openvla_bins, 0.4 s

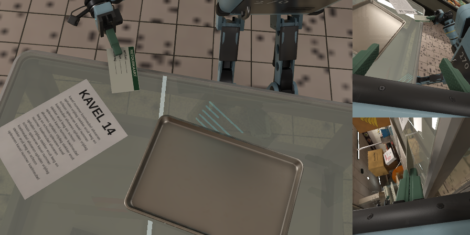R -161 -181 1251, 37 92 -15, -13 21 97, 0. L 432 -39 984, -92 -1 40, 11 -97 23, 110. Camera 1949, 3 -44 -90

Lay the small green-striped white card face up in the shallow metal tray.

150 146 77 146 115 122 0 128 128 128 128 128 128 255
